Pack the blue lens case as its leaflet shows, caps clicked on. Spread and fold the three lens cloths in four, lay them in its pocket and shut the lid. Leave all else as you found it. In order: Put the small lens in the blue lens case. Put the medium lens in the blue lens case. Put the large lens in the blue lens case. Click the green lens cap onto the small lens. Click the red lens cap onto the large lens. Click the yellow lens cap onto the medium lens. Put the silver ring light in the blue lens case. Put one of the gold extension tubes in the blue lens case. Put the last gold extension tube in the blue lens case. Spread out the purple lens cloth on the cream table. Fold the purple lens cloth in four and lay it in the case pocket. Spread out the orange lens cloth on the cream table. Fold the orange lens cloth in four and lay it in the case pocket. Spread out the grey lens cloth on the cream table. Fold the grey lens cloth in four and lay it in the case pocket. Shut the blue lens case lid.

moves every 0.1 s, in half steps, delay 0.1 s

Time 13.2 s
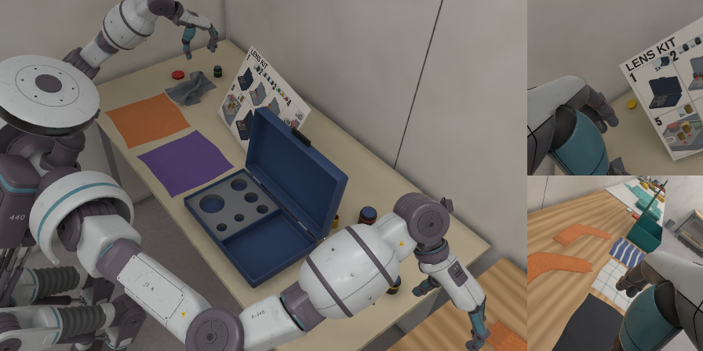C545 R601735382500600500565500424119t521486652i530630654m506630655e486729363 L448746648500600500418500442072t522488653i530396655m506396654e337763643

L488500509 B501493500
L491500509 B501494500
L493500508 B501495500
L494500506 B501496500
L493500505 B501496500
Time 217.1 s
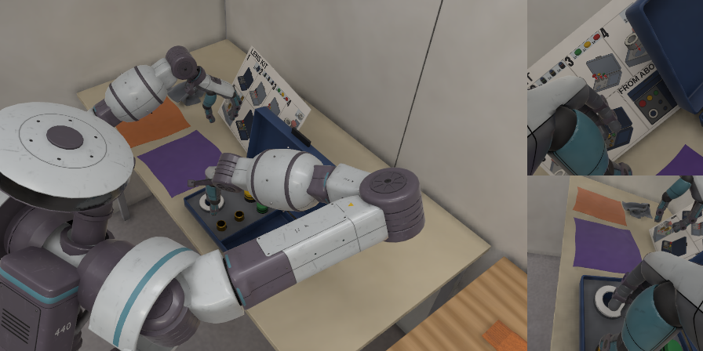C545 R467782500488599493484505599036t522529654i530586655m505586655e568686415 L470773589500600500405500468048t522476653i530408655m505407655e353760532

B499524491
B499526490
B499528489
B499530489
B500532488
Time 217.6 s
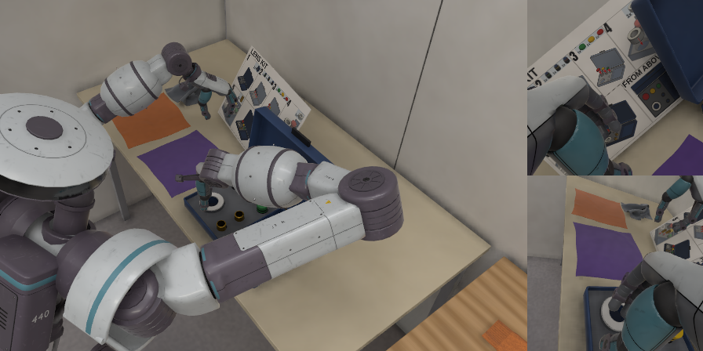C545 R461783504488599493488505599036t522529654i530586655m505586655e557686415 L466773593500600500404500471048t522476653i530408655m505407655e347760540

B500533487
B499534487
B499536486
B499537486
B499538485
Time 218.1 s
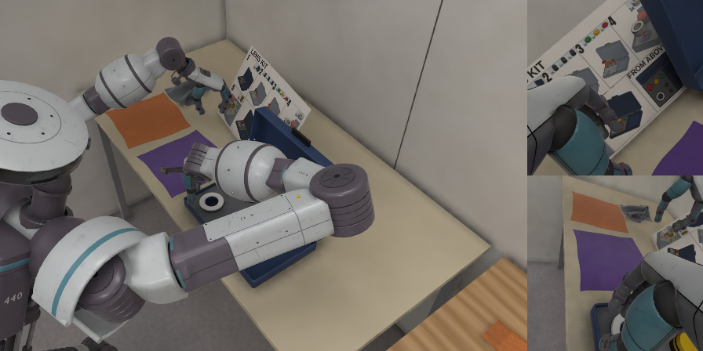C545 R451783510487599494493505600036t522529654i530586655m505586655e543686417 L461773599500600500403500476048t522476653i530408655m505407655e339760552

B499539485
B499540485
B499540485
B499540485
B499540484
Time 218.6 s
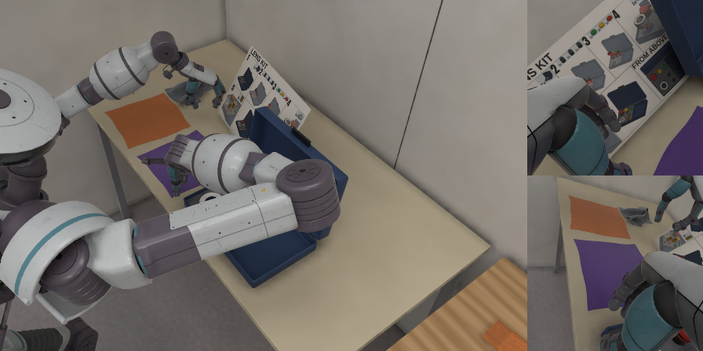C545 R439783519487599494499505600036t522529654i530586655m505586655e527686420 L454773607500600500402500482048t522476653i530408655m505407655e330760566

B499540484
B499540485
B499540485
B499539485
B499538485
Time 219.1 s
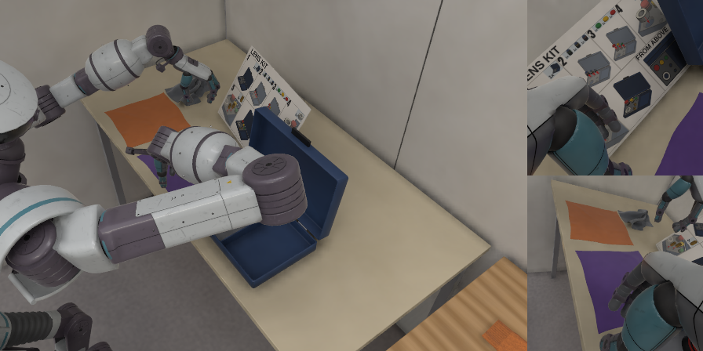C545 R429783527487599495504505600036t522529654i530586655m505586655e510686424 L449773613500600500401500487048t522476653i530408655m505407655e323760581

B499537486
B499536486
B500534487
B500533488
B499532488
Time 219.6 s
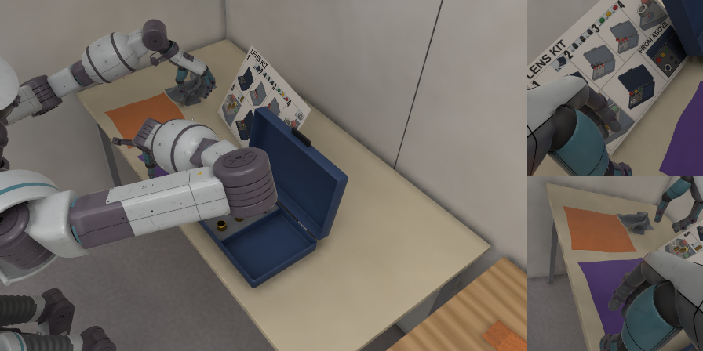C545 R419783536486599496510505599036t522529654i530586655m505586655e495686428 L444773622500600500400500493048t522476653i530408655m505407655e316760595

B499530488
B499528489
B499526490
B499524491
B500521492
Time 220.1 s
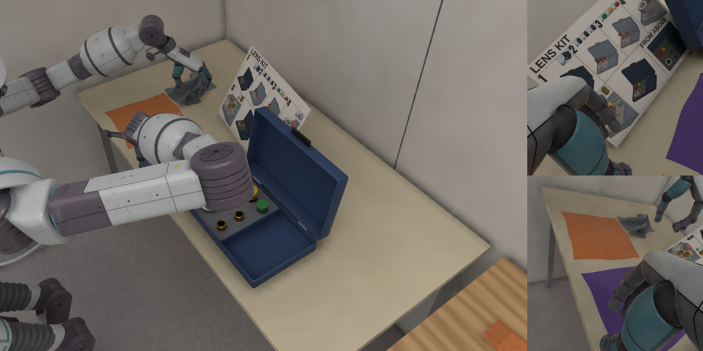C545 R412783543486599496514505599036t522529654i530586655m505586655e483686432 L440773627500600500400500497048t522476653i530408655m505407655e312760607

B500519493
B499517494
B499514494
B500512495
B500509496
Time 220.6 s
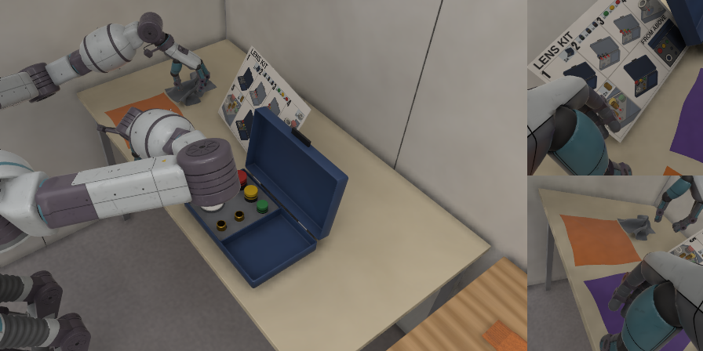C545 R408783547486599497516505599036t522529654i530586655m505586655e476686435 L438773631500600500400500500048t522476653i530408655m505407655e309760614

B500506498
B500504499
hold
hold
hold
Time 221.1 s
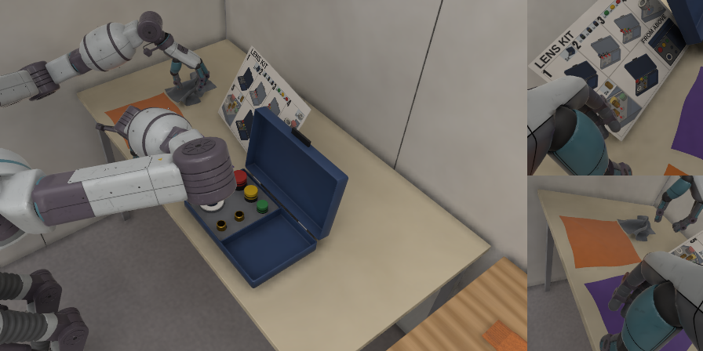C545 R407783549486599497517505598036t522529654i530586655m505586655e474686436 L438773632500600500400500500048t522476653i530408655m505407655e308760616

hold
hold
hold
Re500506500
Re508534490
Re511552483
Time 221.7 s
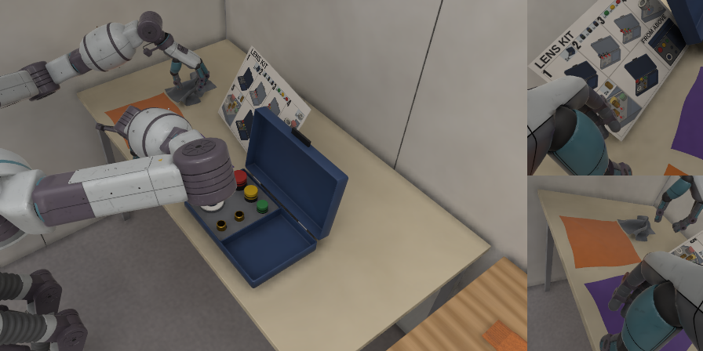C545 R407783549486599497517505598036t522529654i530586655m505586655e474686436 L438773632500600500400500500048t522476653i530408655m505407655e309760616

Re510560482
Re509568484 Le500506500
R501496503e505560487
R499498502e504562484
Re502568488
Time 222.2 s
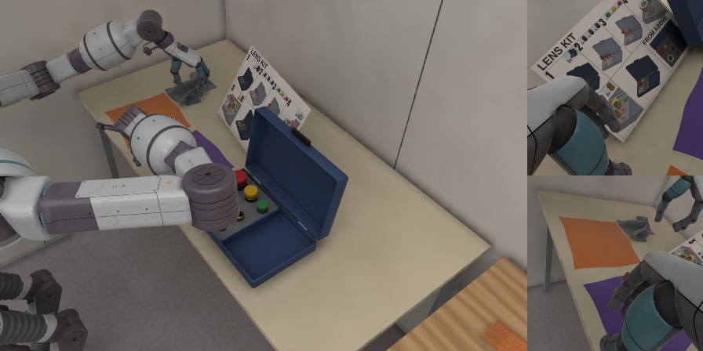C545 R407782549486599497517505598036t522529654i530586655m505586655e476701432 L438773632500600500400500500048t522476653i530408655m505407655e309760617

Re500560488
Re499564490
Re498548492
hold
R498500499
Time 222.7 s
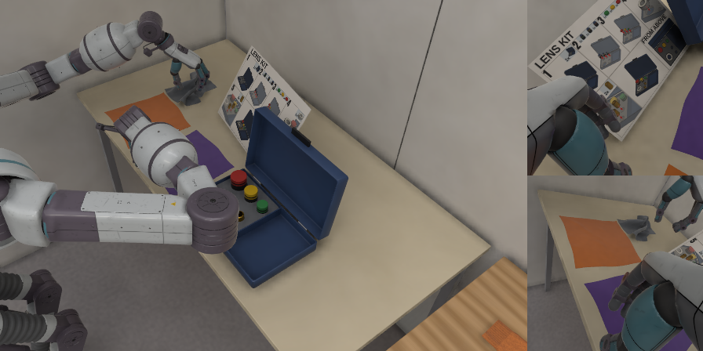C545 R407783548486599497517506598036t522529654i530586655m505586655e476717429 L438773632500600500400500500048t522476653i530408655m505407655e308760616

hold
hold
hold
R513504500501504498500t500498500i500502500m500502500e501486498 L496506486500496500500
R530508503500510496500t500495500i500505500m500506500e503466499 L489514469500490500500
R548510504499518493500t500495500i500506500e503450499 L480524453500482500500
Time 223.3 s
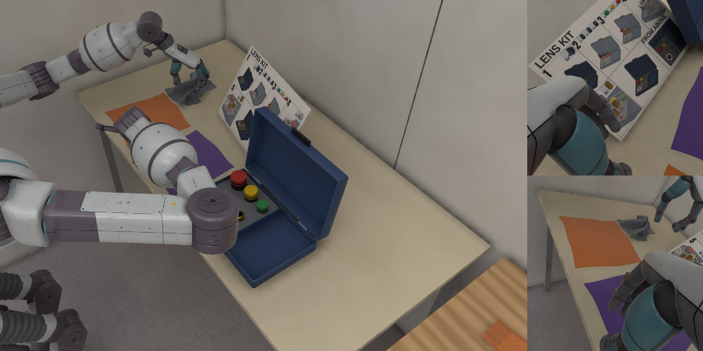C545 R408783548487599497518505598037t522529654i530586655m505587655e476717429 L438773631500600500400500499048t522476653i530408655m505407655e308760616

R562512504500524491500e501442498 L476528439500478500500
R573516504501528489500e498432504 L473536428500474500500
R582518504500530488500t500499500e497428510 L471540420500472500500
R584520505500532488500e496444516 L471544420500472500500
R580526507500532488500e499484515 L472548423500472500500
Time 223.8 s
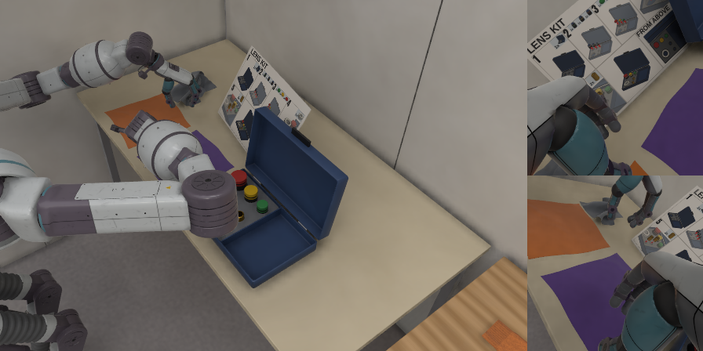C545 R423787549493600500537503593047t522525654i530592655m505592655e476701429 L432781617500600500402500480048t522476653i530408655m505407655e299769613

R576540512500530491500 L476558428500474500500
R572548514502528492500 L481560435501478498500
R560552515503524495500 L484562446501482498500
R547546514502520496500 L486554458501484498500
R534538509502514496500 L489538469501488498500
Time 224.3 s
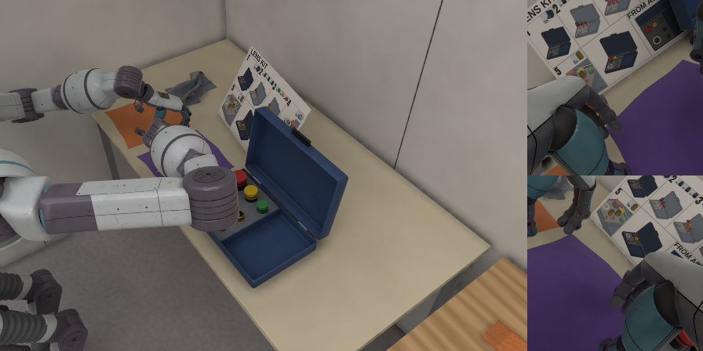C545 R444796552500600501561499579048t522524653i530592655m505592655e476703432 L425795597502600501410502457048t522476653i530408655m505407655e293781606

R524526506502510496500 L494528478500492500500
R511514504501506498500 L497514489
R504504502
hold
hold
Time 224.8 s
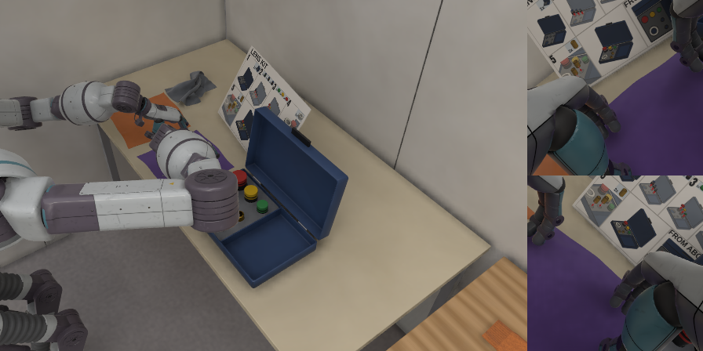C545 R451804554502600502569498572048t522524653i530592655m505592655e476707435 L423803591503600501414503450048t522476653i530408655m505407655e292786603

hold
hold
R501500498
hold
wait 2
R498518499e500500504 L500518500
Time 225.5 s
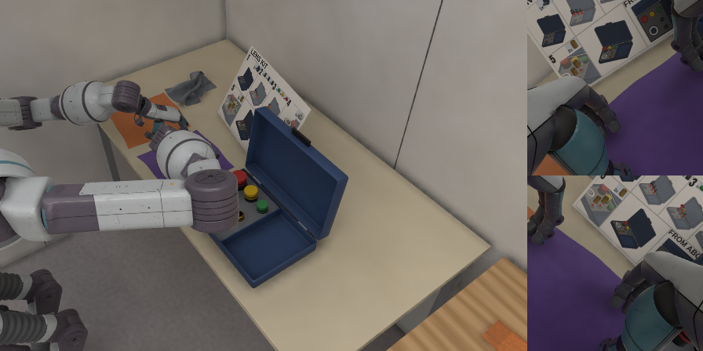C545 R451804554502600502569497572048t522524653i530592655m505592655e476707434 L423803591502600501413503450048t522476653i530408655m505407655e292786603

R497532496e498494517 L500534500
R498526499e499492515 L500528500
R498510499
hold
hold
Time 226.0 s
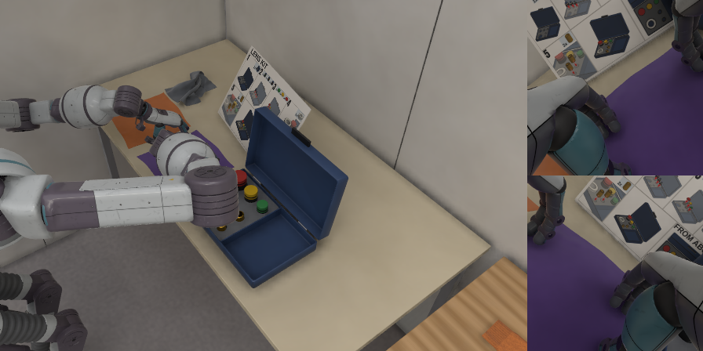C545 R451808554502600502569498572048t522524653i530592655m505592655e476706437 L423808591502600501413502450048t522476653i530408655m505407655e290786602

hold
hold
hold
R500504500 L500504500
R500506500 L500506500
R500508500 L500506500
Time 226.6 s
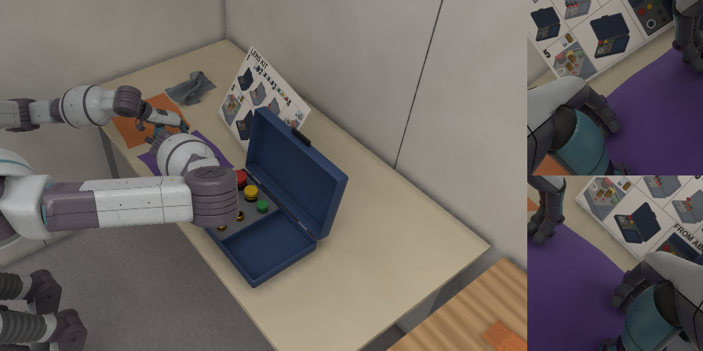C545 R451809553502600502569497572048t522524653i530592655m505592655e476706437 L423808591502600501413503450048t522476653i530408655m505407655e290786601

R502506501 L502508501
R502508501
L500506500
hold
hold
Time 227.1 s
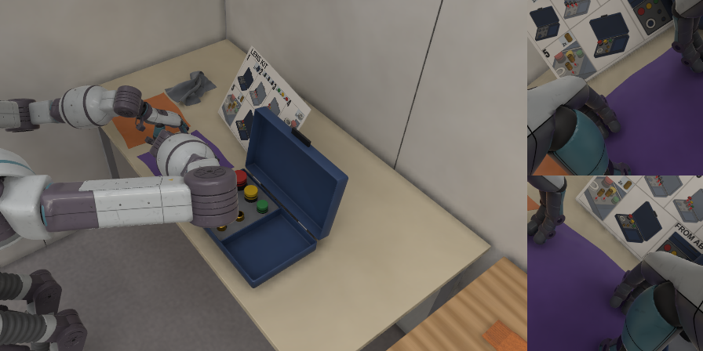C545 R451809554501600502569498572048t521524653i530592655m505592655e476706437 L423808591502600501413502450048t521476653i530408655m505407655e290787601

Rt500502500i500498500m500498500 L502506501t500499500i500502500m500502500
Rt500506500i500494500m500494500 Lt500495500i500505500m500506500
hold
Ri500494500m500494500 Li500505500m500506500
Rt500506500i500494500m500494500 Lt500495500i500505500m500506500
Rt500506500i500494500m500494500 Lt500495500i500505500m500506500
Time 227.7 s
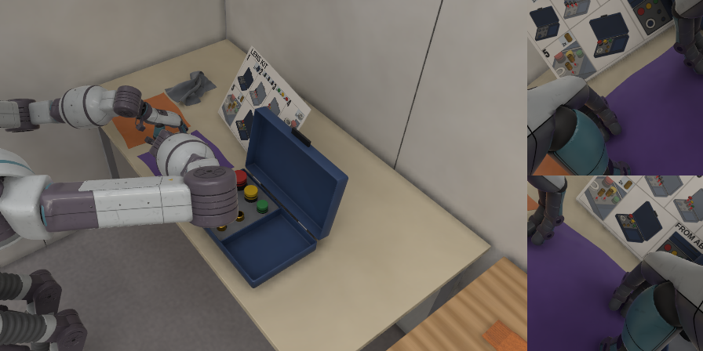C545 R451809554501600502569498572040t521526654i530586655m505586655e476706437 L423808591502600501413502450040t521474653i530413655m505414655e290787601

Rt500507500i500494500m500494500 Lt500494500i500505500m500506500
Rt500508500i500494500m500494500 Lt500494500i500505500m500506500
Rt500508500i500494500m500494500 Lt500493500i500505500m500506500
Rt501509499i500494500m500494500 Lt500493500i500505500m500506500
R503506499t501510499i500494500m500494500 Lt500492499i500505500m500506500
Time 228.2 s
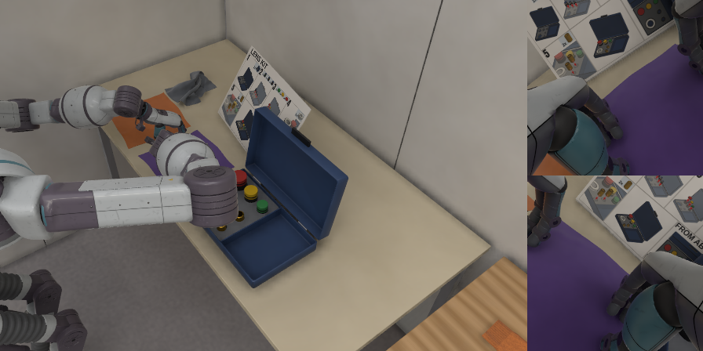C545 R451809554501600502569498572025t521531654i530577655m505576655e476706437 L423808591502600501413502450027t521469654i530421655m505423655e290787601

Rt501509499i500494500m500494500 Lt500492499i500505500m500506500
R502506501t500507500i500494500m500494500 Lt500492499i500506500m500506500
Rt500506500i500494500m500494500 Lt500494500i500506500m500506500
Rt500507499i500493499m500494499 Lt500494500i500506500m500506500
Rt500508499i500493499m500494499 Lt500494500i500506500m500506500
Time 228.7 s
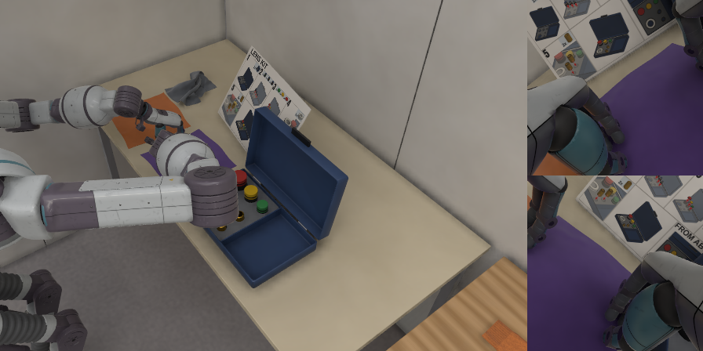C545 R451809553501600502569498572007t521540654i530568655m505567655e476706437 L423808591502600501413502450009t521461654i530430655m505432655e290787601

Rt500507499 Lt500493499i500506499m500505499
R504506502t500505500m500497500 Lt500492499i500507499
R504508502t500506499 Lt500493499
Rt500507499 Lt500494500
R503508499t500507499 L502508501t500494500
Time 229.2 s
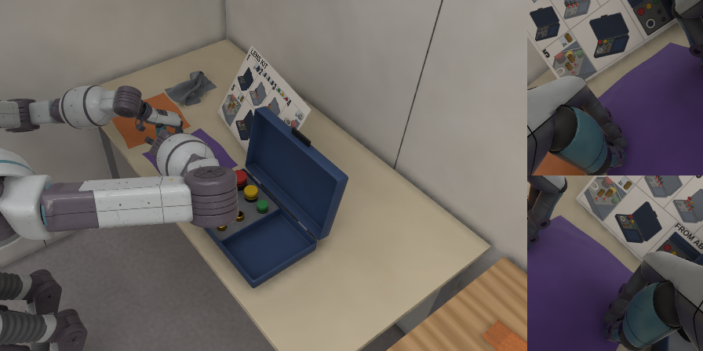C545 R451809554501600502569498572000t521546654i530562655m505561654e476706437 L423808591502600501413502450000t521453653i530438655m505439654e290787601

Lt501493499
Rt500507499 Lt501494499
Rt501508498i499495498m501498499 L501508503t501490497i499506498m501503499
Rt502516495i499489496m501495498 Lt502483494i499511496m501505498
Rt503524490i499483493m501493496 Lt503475490i498517493m501507496
Rt503526489i499482492m500493496 Lt503474489i498517492m501507496
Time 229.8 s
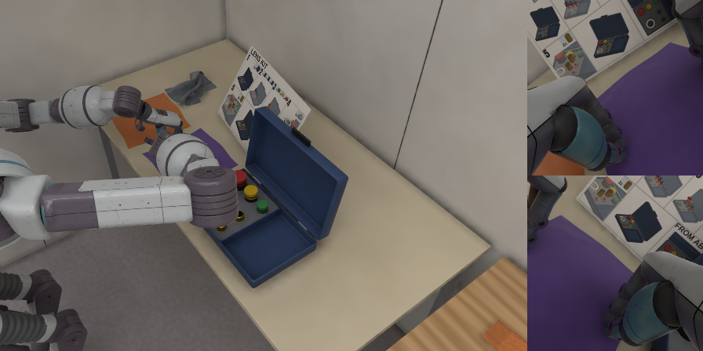C545 R451809553501600502569498572000t521550654i530563655m506560654e476706437 L423808591502600501413502450000t521450654i530438655m506440654e290787601

Lt504475490i499517493
R502506501i495485494
Rt503521491i493490495 Lt505475490
Ri494489495
R502506501t505520492i496486494 L502506501
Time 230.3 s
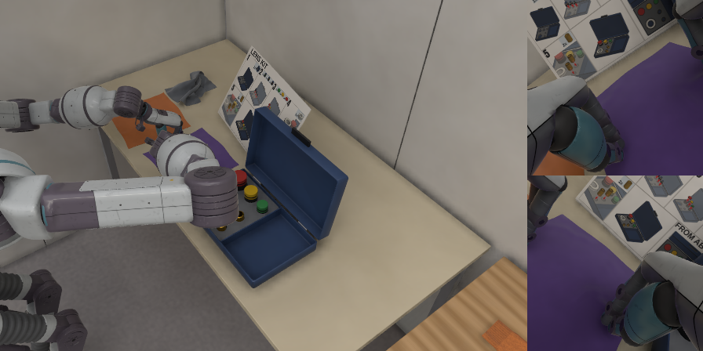C545 R451809554502600502569497572000t519555652i532560654m505559654e476707437 L423808591502600501413503450000t519450653i527438654m507441654e290787601

hold
R502508501
Ri500484493
hold
hold
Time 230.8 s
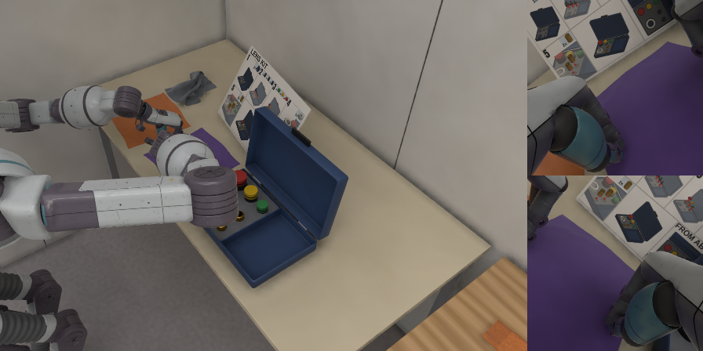C545 R451809554502600502569497572000t517554652i527561654m504560654e476707437 L423808591502600501413503450000t519450653i527438654m507441654e290787601

hold
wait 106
R501492498 L502490501
R501480498 L502478501
R503480499 L500478500
hold
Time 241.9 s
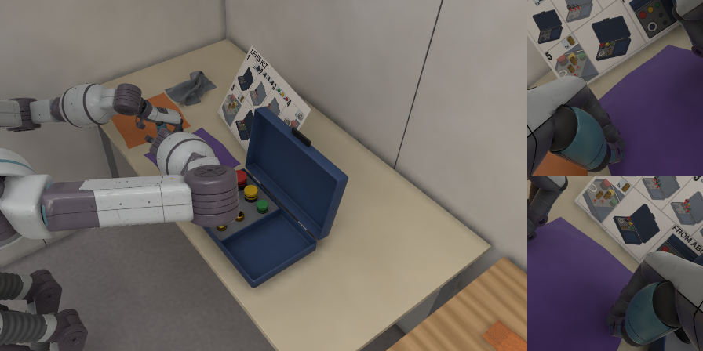C545 R451807554502600502569497572000t516554652i526562654m504561654e476705437 L424805591502600501413503450000t519450653i527438654m507441654e291786602

R498500499
Rt505497501i503502500m502504500 Lt502499500i503498500m499495501
hold
Li502498500
Rt505513496i500490496m501496498 L500500500
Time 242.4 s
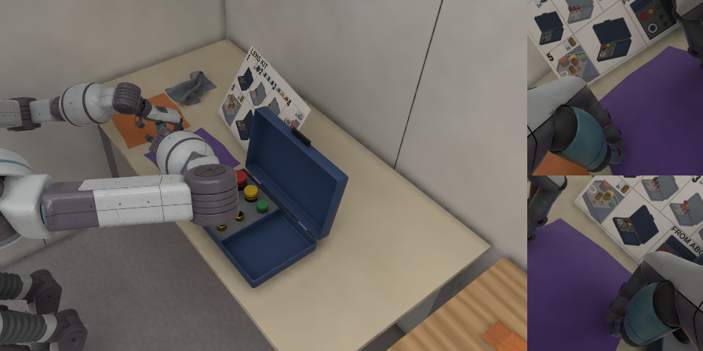C545 R451806554502600502569497572000t518554652i529564655m505563654e476705437 L423805591502600501413503450000t520451654i529438655m506438654e291786602

Rt505518493i499486494m501494497
R500500500t505516494i499488495
Rt504511496i499491496m500496498
Ri499490496
Rt504509497i500492497m500497498 Lt502498499i500495500m500498500
R502500501t504494500i500505500m500509500 L502500501t502508500i500487502m500488501
R504500505t503474502i500522501m499527503 L505502503t502521501i501471503m500478501
R506502506t503467502i501530500m499529501 L507502504t501527500i500473500m500475500
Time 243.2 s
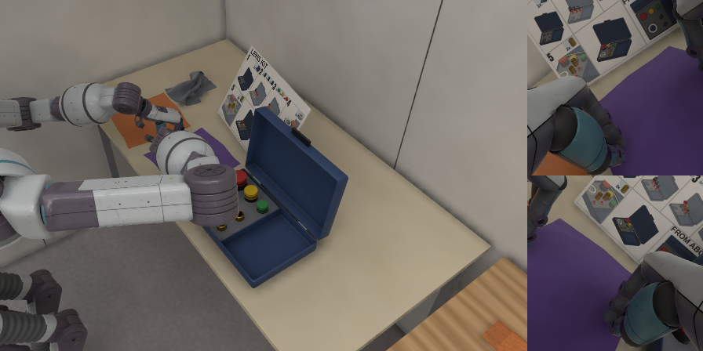C545 R451806554502600502569497572000t519554651i530566654m506568654e476705437 L424805592502600501413503450004t521456654i530434656m506429655e291786602

R508502507500502500500t501471502i500523500m501520500 L507502504t500521499i500478498m500484499
R510502508499502502500t500484500i499513499m501510498 L509500505i500487497m500488499
R510502508i499505500 L511502506499500502500i500493499
R510500508 L510502508
R510502508 L508502507
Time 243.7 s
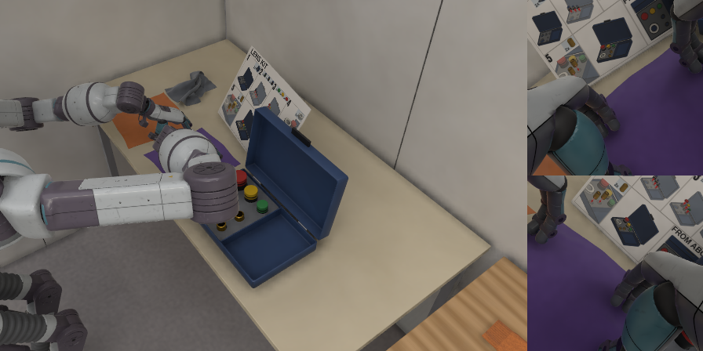C545 R453806556501600501570498572054t521521653i530595655m506596654e476704438 L426805593502600501413502450055t521480653i530405655m506405654e293786602

R510502508500502500500 L509502505
R510502508 L509502505
R508500507 L507502504499500502500
R506500506499500502500 L507502504
R504500505
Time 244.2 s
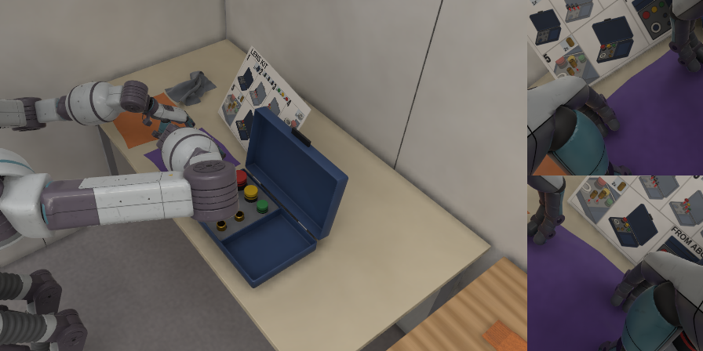C545 R456807557501600501570499571056t521520653i530596655m506596654e476704439 L428806594501600500413501450056t521480653i530404655m506404654e296786602

R503500504 L504500502
hold
hold
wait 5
R500508500 L500506500
R500514500 L500512500
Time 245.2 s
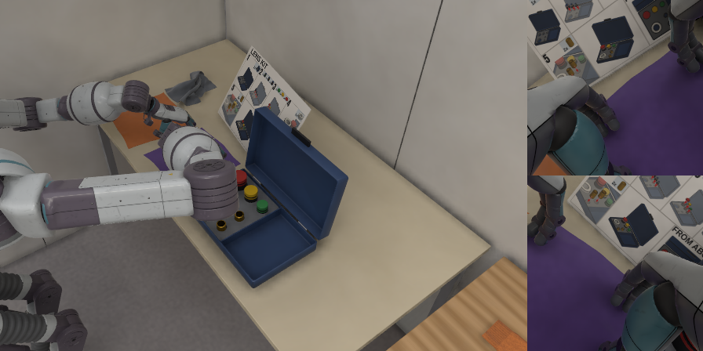C545 R456807558500600501570499571056t521520653i530596655m506596654e476704440 L429806595501600500413501450056t521480653i530404655m506404654e296786602

L500510500
L500504500
hold
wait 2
R500504500 L500504500
R500508500 L500508500
